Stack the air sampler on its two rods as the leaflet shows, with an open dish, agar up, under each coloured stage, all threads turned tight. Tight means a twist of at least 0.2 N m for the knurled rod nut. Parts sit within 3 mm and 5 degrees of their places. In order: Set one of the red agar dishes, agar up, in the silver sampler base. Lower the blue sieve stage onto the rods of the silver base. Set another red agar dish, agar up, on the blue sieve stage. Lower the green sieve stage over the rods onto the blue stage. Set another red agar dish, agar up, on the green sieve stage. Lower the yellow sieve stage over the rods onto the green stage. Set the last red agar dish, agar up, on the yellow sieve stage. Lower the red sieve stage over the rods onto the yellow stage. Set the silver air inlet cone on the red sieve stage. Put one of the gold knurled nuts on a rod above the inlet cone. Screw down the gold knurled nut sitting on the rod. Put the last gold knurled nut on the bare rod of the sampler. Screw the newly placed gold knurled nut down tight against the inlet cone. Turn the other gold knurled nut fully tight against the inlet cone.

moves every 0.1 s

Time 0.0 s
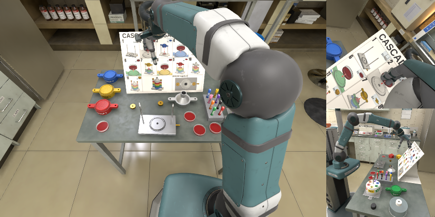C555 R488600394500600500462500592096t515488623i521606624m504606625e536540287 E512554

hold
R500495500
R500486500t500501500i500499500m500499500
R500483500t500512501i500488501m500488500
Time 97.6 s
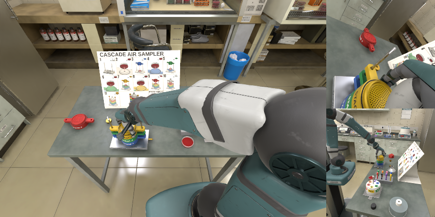C548 R463634338500600501430499571075t515504625i521594627m504593626e538533267 E490548

Rt500497500i500502500m500503500
Rt500495500i500502500m500505500
Rt500491500i500506499m500508500
Ri500509498m500505500
Ri500508497
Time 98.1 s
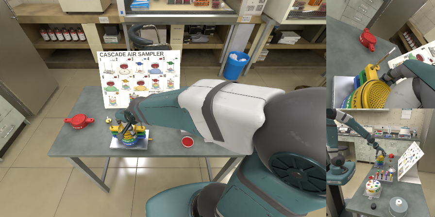C548 R463634339500600501430499571091t515494625i521601626m504600626e538533267 E490548

Ri500503499
Ri500498501
Ri500498500
hold
hold
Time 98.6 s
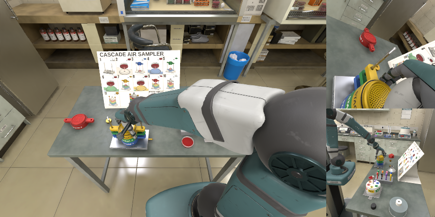C548 R463634339500600501430499571092t515493625i521600626m504600626e538533267 E490548

R500490500
R500478500
R500465500
R500457500499501500500t500505500i500494500m500495500
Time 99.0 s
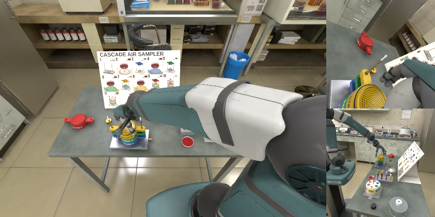C548 R463626339500600501430499571092t515493625i521600625m504600626e541533264 E490548

R500453500t500511500i500488500m500489500
R500455500m500489500
R500465500t500504500i501496500m500496500
R500477500t500503500i501499500m500497500
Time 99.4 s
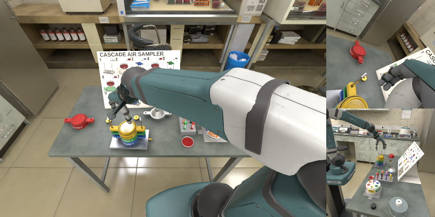C548 R463608339500600500430500572071t515503625i521589625m504590626e546534259 E490548

R500488500t500505500i500496500
Rt500502500i500499500
Rt500507500i500494500m500497499
Rt500499500i500502500m500500499
Rm500501500
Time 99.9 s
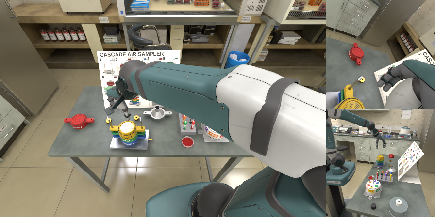C548 R463605338500600500430500572062t515509625i521585626m504587625e547534258 E490548

B500500496
B500500490
B500500481
B500500474
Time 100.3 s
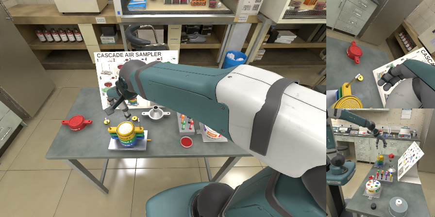C548 R463605338500600500430500572068t515506625i521588626m504589625e547534258 E490548

R501500501 B500500466
B500500460
B500500453
B500500447
